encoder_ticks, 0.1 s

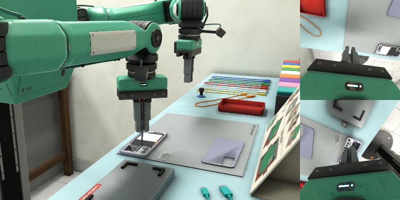R joints 91 36 -91 115 -90 89 -45, 500 -108 71, 0 0 -100, -83 -56 0, 8. L joints 102 47 -95 114 99 -90 66, 521 199 132, -1 0 -100, -1 -100 0, 8. Torso joints 524. Base. Camera 807 -786 337, -38 89 -26, 92 39 0
3082,2457,1011,3356,1027,3060,1535,8,3204,2583,971,3343,3172,1018,2797,8,524,0,0,2048

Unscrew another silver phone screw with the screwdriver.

3087,2458,1007,3358,1029,3057,1878,0,3203,2583,971,3343,3172,1018,2798,9,524,0,0,2048
